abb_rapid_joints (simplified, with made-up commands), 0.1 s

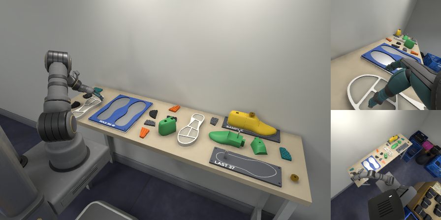R joints -35 49 18 81 121 -78 -8, 486 257 53, 46 3 -89, 6 -100 0, 81, tips 13 -9 104, 18 86 105, 3 88 105. Torso joints 508. Base. Camera -259 -559 662, 75 35 -57, 43 -90 1
MoveAbsJ [-35.4,49.1,18.0,80.8,121.2,-77.9,-7.7], v10, fine, tool0;
g_MoveTo 80.6;
Set_thumb [12.6,-9.0,103.7];
Set_index [17.8,86.0,105.3];
Set_middle [3.4,88.1,105.3];
Set_torso [508.0];
Set_base [0.0,0.0,0.0];

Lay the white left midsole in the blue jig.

MoveAbsJ [-32.5,50.3,23.1,74.8,130.5,-86.3,-21.7], v300, fine, tool0;
Set_thumb [12.7,-9.3,104.6];
Set_index [17.8,87.9,105.5];
Set_base [0.1,0.1,0.0];
